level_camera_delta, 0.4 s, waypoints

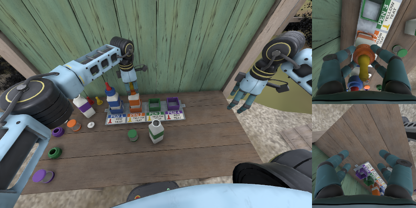R 328 374 304, -1 100 0, -49 0 -87, 67, tips 19 -42 131, 19 42 131, -19 42 131, -19 -42 131. L -126 440 437, 0 100 0, 32 0 -95, 30, tips 22 21 130, 19 -26 131, -19 -21 130, -19 23 131. Base. Camera 614, 0 79 61, 100 0 0

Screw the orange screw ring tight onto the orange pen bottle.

R500500500500500500501t500499500i500500500m500500500r500500500 L501483500500503500518t498511501i500492500m500490501r500508500 B500500500
